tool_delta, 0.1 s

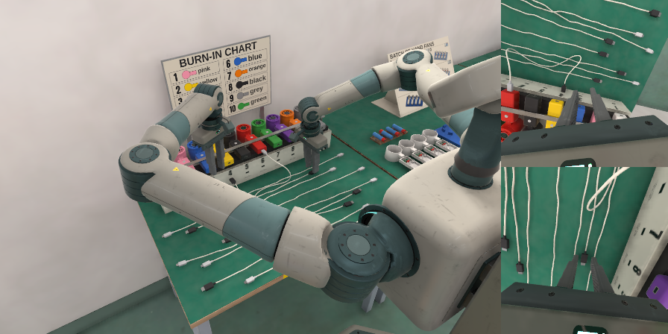R 195 822 1023, 10 99 6, -52 0 85, 31. L -147 689 871, -2 100 2, -62 0 -79, 29. Base. Camera 1657, -3 62 78, 100 5 0

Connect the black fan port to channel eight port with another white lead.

R500500500 L492538501499498474500 B500500500
